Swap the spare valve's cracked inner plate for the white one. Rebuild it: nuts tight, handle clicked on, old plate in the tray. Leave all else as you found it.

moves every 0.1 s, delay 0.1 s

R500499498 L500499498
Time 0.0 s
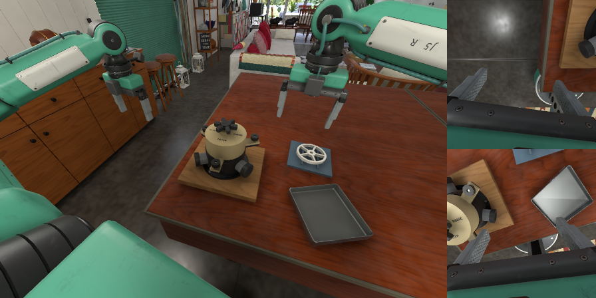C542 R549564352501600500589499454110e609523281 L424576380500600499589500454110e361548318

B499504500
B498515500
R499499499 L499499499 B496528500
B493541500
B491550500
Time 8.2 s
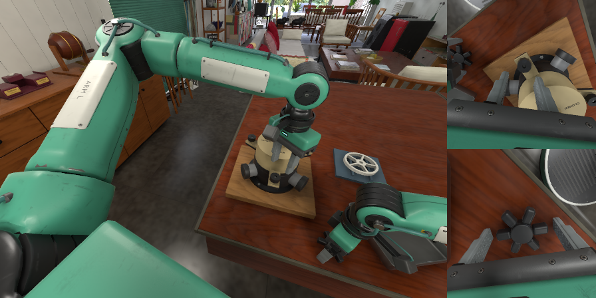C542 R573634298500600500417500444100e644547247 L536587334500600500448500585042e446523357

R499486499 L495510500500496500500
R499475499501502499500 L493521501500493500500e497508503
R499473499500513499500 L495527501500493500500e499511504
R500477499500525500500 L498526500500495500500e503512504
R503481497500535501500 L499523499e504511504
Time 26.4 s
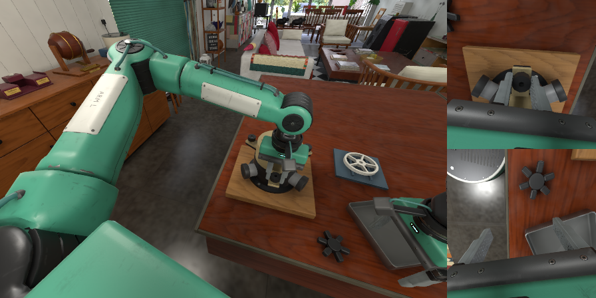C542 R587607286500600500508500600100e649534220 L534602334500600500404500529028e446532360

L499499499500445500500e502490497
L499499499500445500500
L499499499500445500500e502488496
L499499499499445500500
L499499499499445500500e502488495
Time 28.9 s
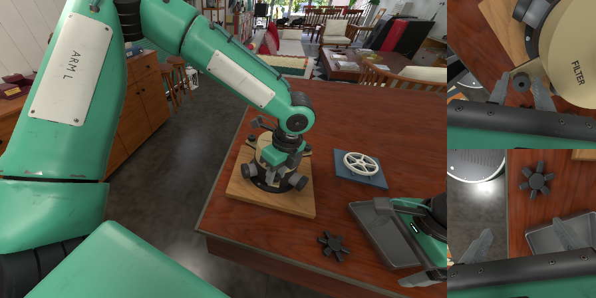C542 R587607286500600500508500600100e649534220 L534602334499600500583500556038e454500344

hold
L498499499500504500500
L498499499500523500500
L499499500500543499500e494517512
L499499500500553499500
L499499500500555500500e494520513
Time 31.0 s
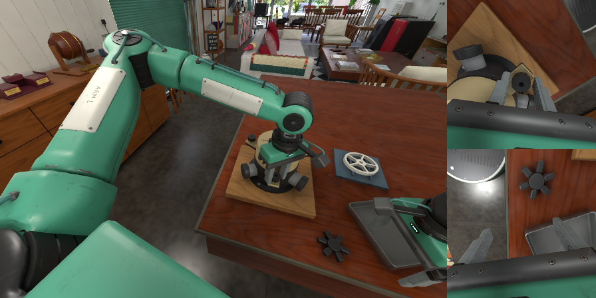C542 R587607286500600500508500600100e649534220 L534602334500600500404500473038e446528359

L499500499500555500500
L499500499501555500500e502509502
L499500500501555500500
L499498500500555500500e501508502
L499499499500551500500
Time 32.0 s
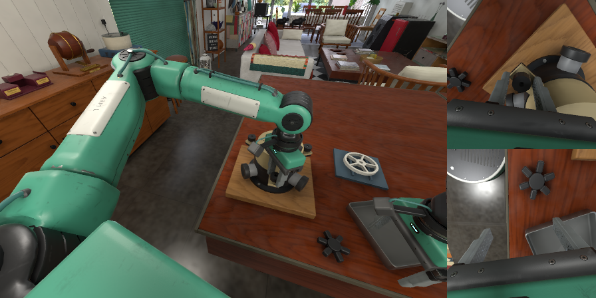C542 R587607286500600500508500600100e649534220 L534602334500600500470500595038e446537361

hold
hold
L499499499
L499499499500496500500
L499499499500477500500
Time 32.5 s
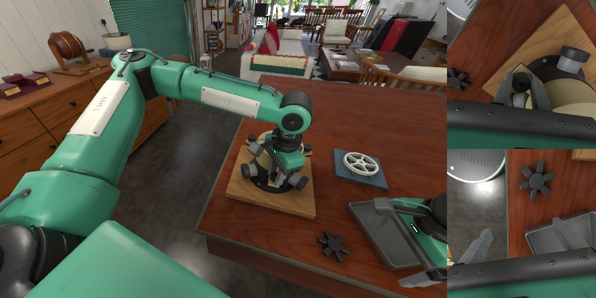C542 R587607286500600500508500600100e649534220 L534602334500600500469500595029e446537361

L499499499500456500500e501492498
L499499499500447500500
L499499499500445500500e502490497
L499499499499445500500
L499499499499445500500e502490497
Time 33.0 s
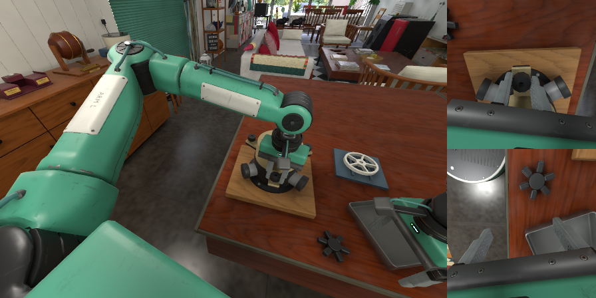C542 R587607286500600500508500600100e649534220 L534602334500600500408500539029e446532360

L499499499499445500500
L499499499499445500500e502490497
L499499499499445500500
L499499499499445500500e502489496
L499499499499445500500
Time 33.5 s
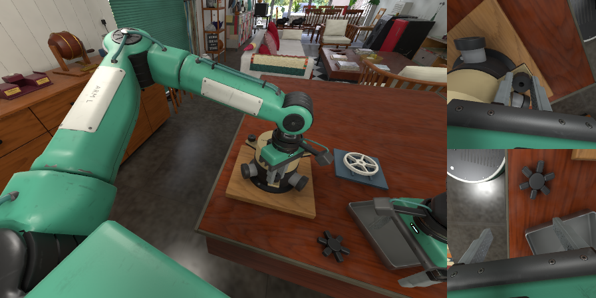C542 R587607286500600500508500600100e649534220 L534602334500600500420500440029e447527359

L499499499499445500500e502489496
L499499499499445500500
L498499499500445500500e503488495
L498499499499445500500
L498499499499445500500e503487494
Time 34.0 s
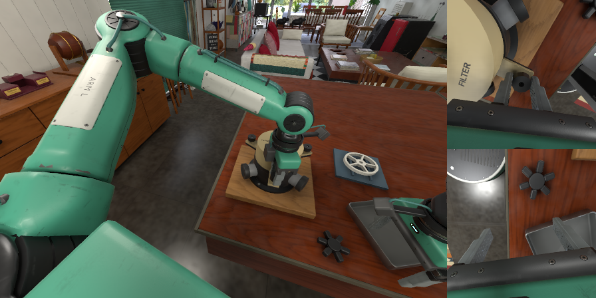C542 R587607286500600500508500600100e649534220 L534602334500600501511501401029e448520356

L498499499500445500500
L499499499499445500500e504485492
L499500499499445500500
L499500499500445500500
L498500499500444499500e505484490
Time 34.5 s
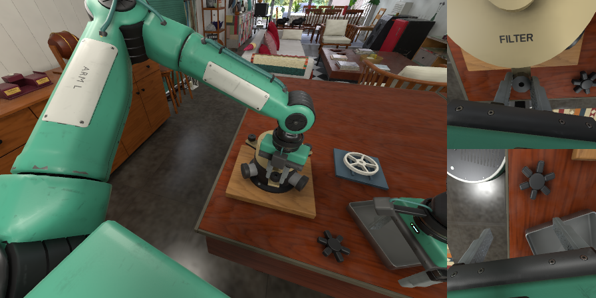C542 R587607286500600500508500600100e649534220 L534601334499600500591501459029e450511352

L498500499500445499500
L499500499500445500500e508482488
L499500499499449500500
L499498499500468500500
L499497499500489500500
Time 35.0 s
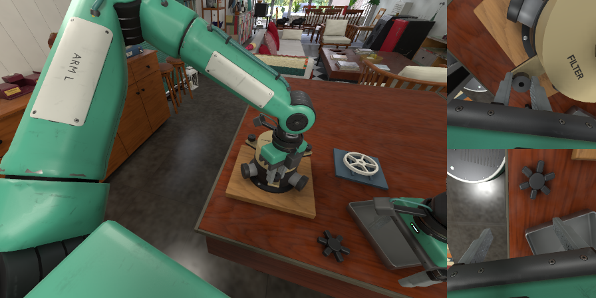C542 R587607286500600500508500600100e649534220 L534601334500600500585500553029e453502345

L499497499
hold
hold
hold
R496494514500500500460 L499487499
R492488530500500500460 L497474499500502500500e491491495
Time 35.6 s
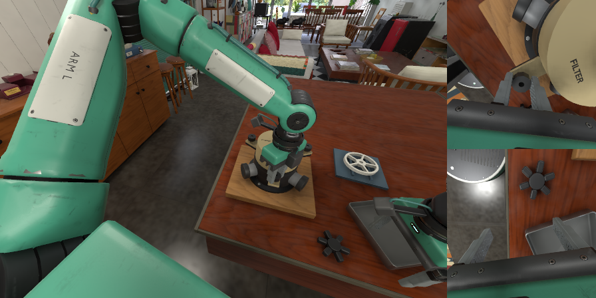C542 R587607286500600500508500600100e649534220 L534601334499600500583500556029e453501345

R489483543500499500460 L491464497500516499500e481492496
R487481549500499500474 L483464494500532499500e472499501
R486480553500499500500 L468484488500543500500e464509507
R487480555500499500500 L454509483500549501500e460519512
R487480555 L451526482500550501500e462526514
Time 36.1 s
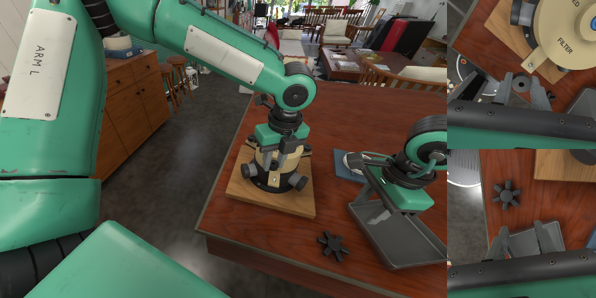C542 R582599309500600499507501600042e642528241 L527587331500600500599500517029e440499344

R487481555501499500500 L455535482500550500500e468529514
R487482554501498500500 L461541484500550500500e477531514
R488483555 L466546486500551501500e483534516
R488484554501499500500 L473550489500550501500e492535516
R489486553501499500500 L481551491500547500500e500533515
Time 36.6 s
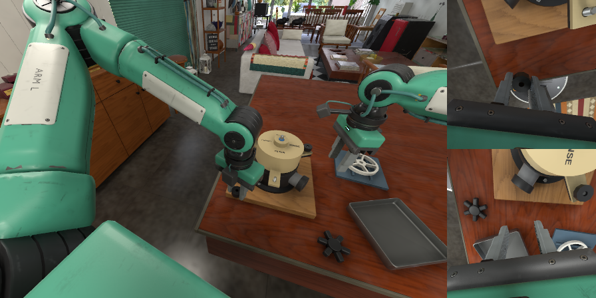C542 R575589340500600499505501600042e628524263 L504607323500600500570500429029e424514352

R490489547 L490546494500541500500e508529514
R491493539501499500500 L496538496500533500500
R494499529 L499529498501519500500e506527511
R497504520 L500519498e499528509
R499504509 L500509499500501499500
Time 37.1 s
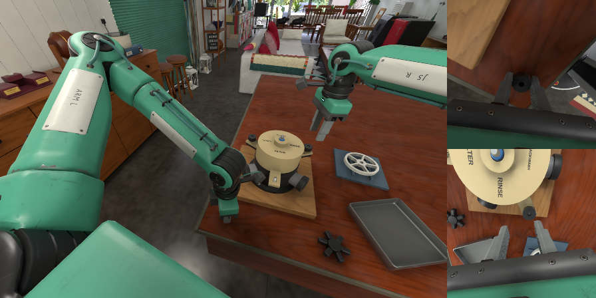C542 R570585364499600499503501600042e612526280 L498630320500600500511500401029e427530358

L500502499
R501499498
hold
hold
hold
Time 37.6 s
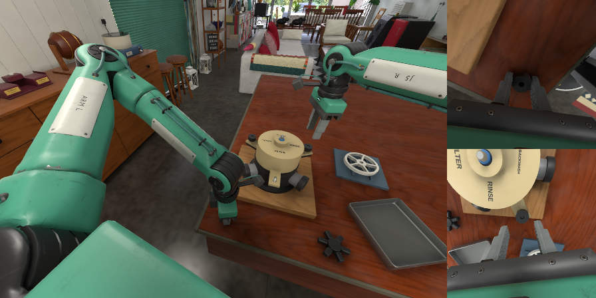C542 R570586367500600500503500600042e610527282 L498632320500600500509500400029e426534359

R501499499
hold
R501499498
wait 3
L500501499500499500513
hold
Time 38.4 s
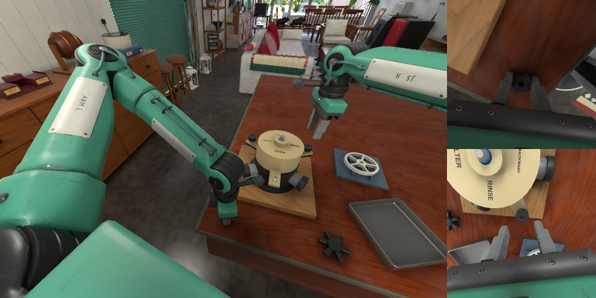C542 R570586367500600500503500600042e610527282 L498632320500600500509500400029e426534359

hold
hold
R501506499500499500500 L500489499500502500500
R502520499500497500500 L500472499500506500500
R502529499500497500500 L502456502501516500500
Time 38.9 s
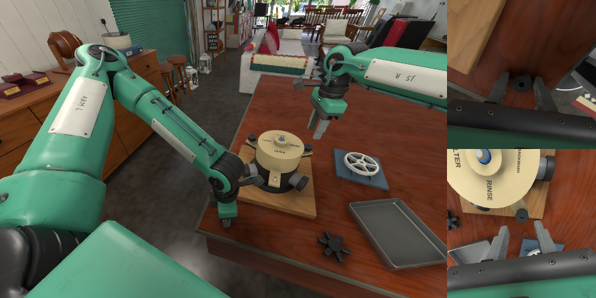C542 R570587367500600500502500600042e611527282 L498631320500600500509500400042e426534359

R501531499500498500500 L504445507501530500500
R501527499 L507442515500539501500
R500521499 L511443525500542501500e486482489
R500513499 L515449535500543500500e492489493
L519457543501544500500e499498499
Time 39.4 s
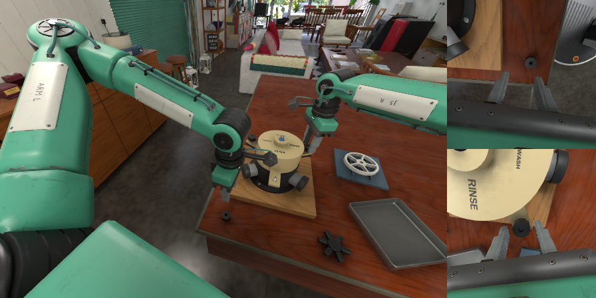C542 R571602367499600499499501600042e612535284 L501603327500600500454500411042e416521353

L521465549501544500500e508503503
L523473553501543500500e514505506
L524480556501543500500e520508509
L525486558501543500500e525511511
L523492555501540500500e527513511
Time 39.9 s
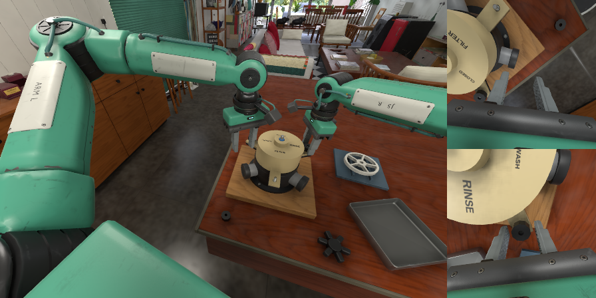C542 R571603367500600500499500600042e612535284 L512586354500600499404500473042e420522354

L521498548501535500500e527512509
L517502539501530500500e524510507
L513504529502523500500
L508504518502514500500
L503503507501506500500
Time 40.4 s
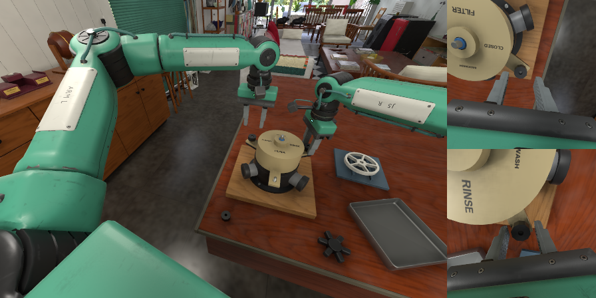C542 R571603367500600499499501600042e612535283 L522584378500600499406500534042e432527358

hold
hold
hold
hold
hold
L501499499
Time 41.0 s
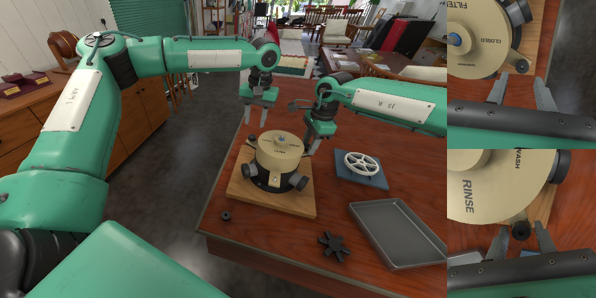C542 R571603367500600499499501600042e612535283 L523585381500600500408500539042e433528358

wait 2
L501499498
hold
L500501499500499500500
L499512499500496500500
L498524499500493500500
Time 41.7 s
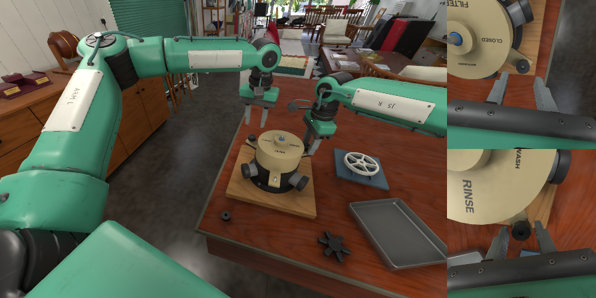C542 R571603367500600500499500600042e612535283 L524586381500600500407500537042e433529358

L498530499500493500500e500513504
L499528499500495499500e502509503
L500522499500497500500e503510503
L500516498e503510503
L500508498
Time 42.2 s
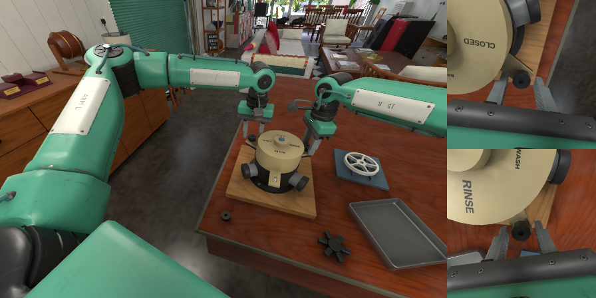C542 R571603367500600499499501600042e612535283 L523601381500600499404500528042e433534360

L500501499
L500499499
hold
R500499499500500500460 L500499499501500500460
R500499499500500500460 L500499499501500500460
R500500499500499500460 L500499499500500500460
hold
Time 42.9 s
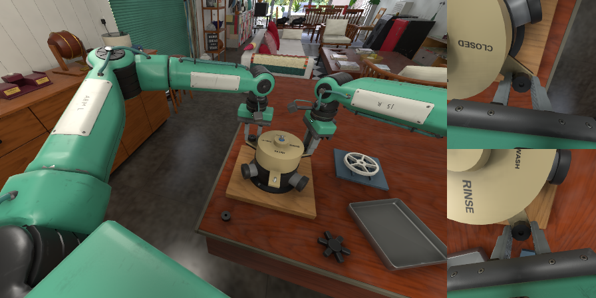C542 R571603367500600499499501600029e612535283 L523603381500600500404500528029e433535360

R500499499501496500500 L500499498500496500500
R500499499501477500500 L500499498500477499500
R500499499501456500500 L500498498500457499500e503495499
R501499499501447500500 L500498498500448499500
R501499499501446500500 L500498498500446499500e503492498
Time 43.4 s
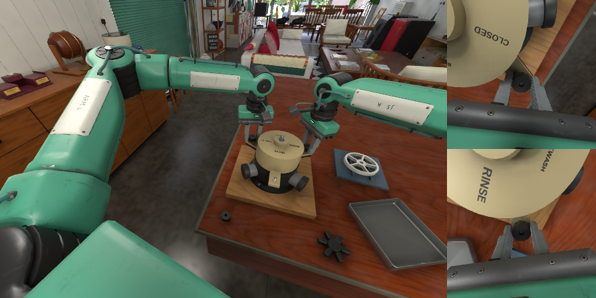C542 R570603366500600499465501594028e612537283 L523603381500600500400500495029e433534360

R501499499502445500500 L500498498500446499500
R501499499502445500500 L500499498500446499500e504494499
R501499499501445500500 L500499498500445499500
R501499499501445501500 L500499498500446499500e504492498
R501499499501445501500 L500499498500446499500
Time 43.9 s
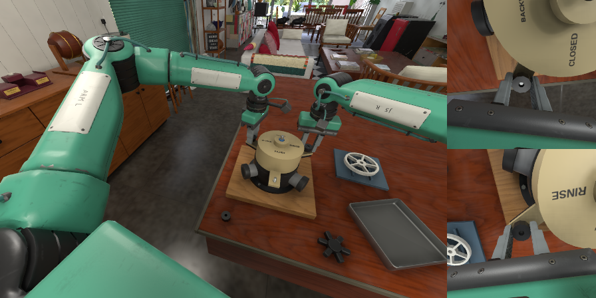C542 R570603366501600499401501517028e613541284 L523603381500600500453500412029e434530359

R501499499501445501500 L500499498500446500500e505491497
R501499500501445501500 L500499498499446500500
R501499500501445501500 L500499498499445500500e505492497
R501499500501445501500e500504501 L500499498499445500500
R501499499501445501500 L500499497499446500500
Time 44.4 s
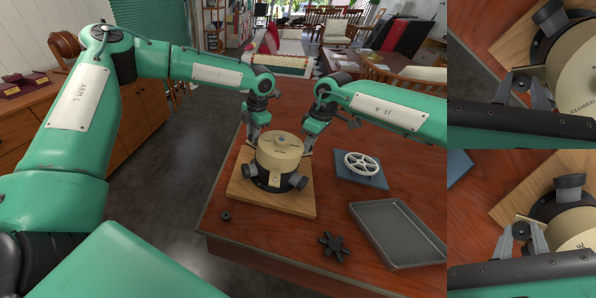C542 R570603367501600500435500424028e614544284 L523602381500600501551501414029e436524357

R501499499501445501500 L500499497499446499500e506491497
R501499500501445500500 L500499497499446499500
R501499500501445500500 L500499497499446500500e502500500
R501499500501445501500 L500499497499446499500
R501499500501446501500 L500499497500446499500
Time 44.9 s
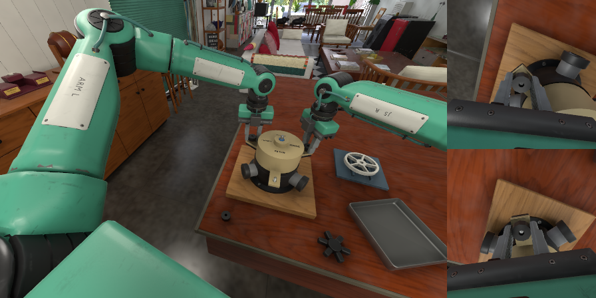C542 R570603366501600500534499406028e615546284 L523602381499600500600501499029e438520355

R501499500501445501500 L500499497500446500500e501504502
R501499500501445501500 L500499497499445499500
R501499500501449501500 L500499497499449499500
R501499500501468501500 L501499497500469500500
L501499497500489500500
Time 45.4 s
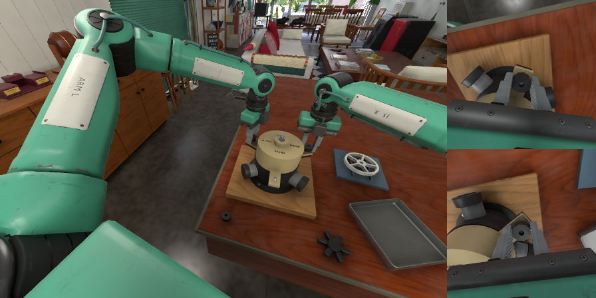C542 R570603366501600499598499479028e615548284 L523602381500600500555500584029e438519355

hold
hold
R501499500501500501510 L500499498500501500510
L500499498500501500509
hold
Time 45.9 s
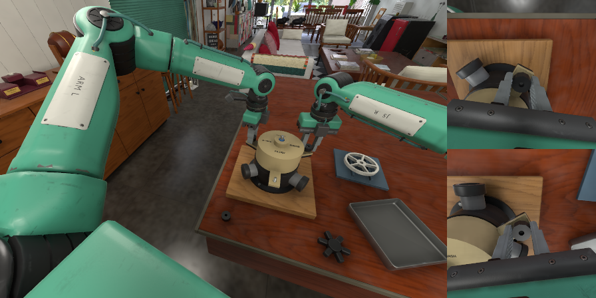C542 R570603366501600499599499489030e615548284 L523602381500600500546500589029e438519355

hold
R500499498500504500500 L500499498500504500500e504500500
R500499498500524500500 L500499498500523500500e502505502
R500499499500544500500 L500499499500544500500
R500499499500553500500e498495501 L500499499500553500500e498514506
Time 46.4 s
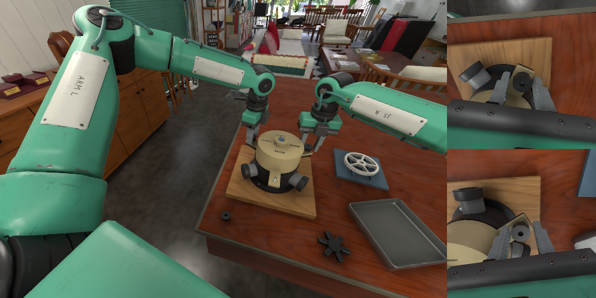C542 R571603367500600500597500474038e615548284 L523602381500600500559500581038e438519355

R499499499500555500500 L500499499501555500500
R500498498500555501500 L500499498501555500500e499511504
R500499499500555501500 L500499499500555500500
R500499499500555500500 L501499499500555500500
R500499499500555500500 L500499499501555500500e500511504
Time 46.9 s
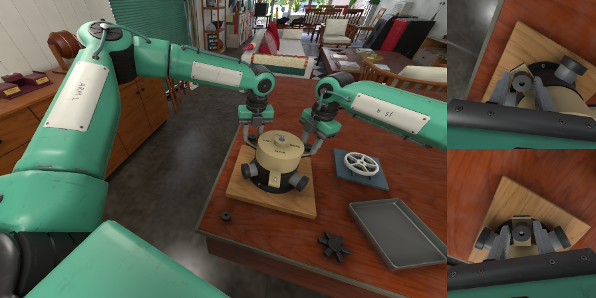C542 R571603367500600500528500404038e615546284 L523602381500600500600500491038e435525357

R500499499500555500500 L499499499501555500500
R500499498500555500500 L500498499501555500500e501509503
R500499498500555500500 L500499499500555501500
R500499498500555501500e497495501 L501499499500555501500e501509503
R500499499500555501500 L500500499500554500500
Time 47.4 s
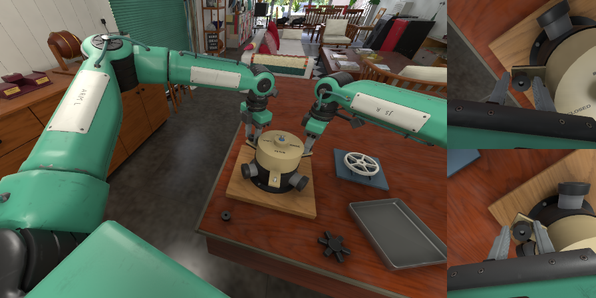C542 R571603367501600500431501428038e614544284 L523602381500600500542500409038e434530359

R500499499499555500500 L500499498501555500500e501510503
R500499499499555500500 L500499498501555500500
R500499498500554500500 L500499499501555500500e501507502
R500499498500555500500 L500499499500555500500
R500499499500555500500 L500498499500554500500e502507502
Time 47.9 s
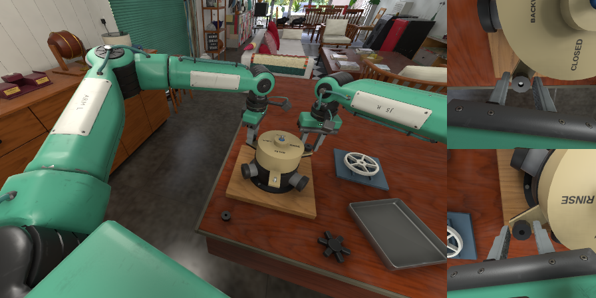C542 R571603367500600500403500523038e614540283 L523602381500600500443500418038e433535360

R500499499500555500500 L500499499501555500500
R500499498499555500500 L500500499501555500500e502508502
R500499498499555500500 L500500498500555500500
R500499499500555500500 L500498498500555500500e501505501
R500499499500555500500 L500499499501555500500
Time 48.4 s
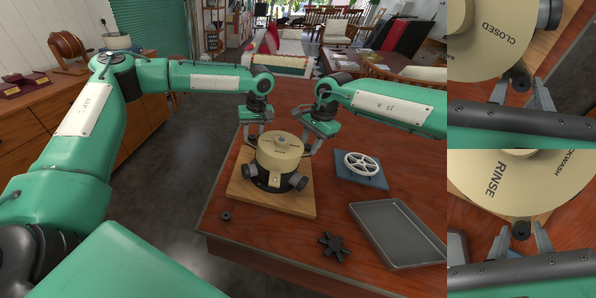C542 R571603367500600499471501596038e613537284 L523602381500600500400500507038e432539361

R500499498500551500500e495492501 L501498499501551500500
R500499499500532501500 L500499498500532500500
L500499498500512500500
R500499498500502500500
R500499498
